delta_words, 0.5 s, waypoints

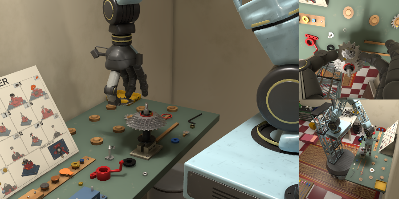R -83 450 1161, -1 100 1, 41 -1 91, 49, tips 0 -38 161, 30 95 176, 0 35 163, -30 95 176. Camera 618, 0 36 93, 100 0 0

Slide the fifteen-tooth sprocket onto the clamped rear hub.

R right 70 up 30 near 25 ccw 24 tipright 1 close 15t500507497i500500500m500489496r500500500
